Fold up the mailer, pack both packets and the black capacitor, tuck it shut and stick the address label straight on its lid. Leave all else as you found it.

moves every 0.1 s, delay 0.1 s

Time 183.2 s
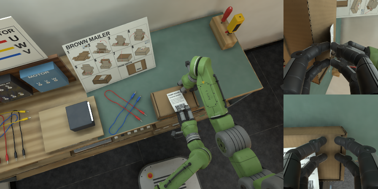C572 R559752341499600501596500527013t519486646i518515646m482515647r482485647e585698269 L550747312482537591492407537000t518505647i518493647m482493646r482506646e503727204

L498488507492500499500
L499489506493501499500
L499490505495501499500
L499490504496500499500
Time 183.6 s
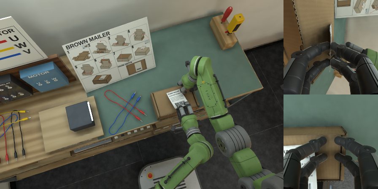C572 R559752341499600501596500527013t519486647i518515646m482515647r482485647e585698269 L549743315483547587491412546000t518505647i518493647m482493646r482506646e505725207

Ri500502502 L499491503
Rt500497501 L499492502498500499500
Ri500503502 L499493502497500500500
L499492502497500500500
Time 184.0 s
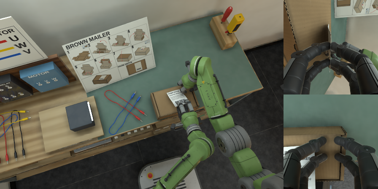C572 R559752341500600501596500527013t519485647i518514647m482515647r482485647e585698269 L548739316484551585490414550000t518505647i518493647m482493646r482506646e507724208

L499493502
L499496501499500500500
L500498500499500500500
L500499500
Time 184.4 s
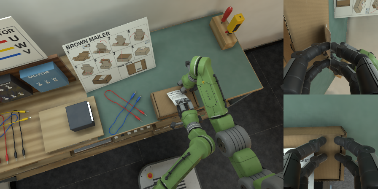C572 R559752341500600501596500527013t518485647i518514647m482515647r482485647e585698269 L548737317484553583490415552000t518505647i518493647m482493646r482506646e508724210

Ri500505502
Ri500505501
hold
L500500500
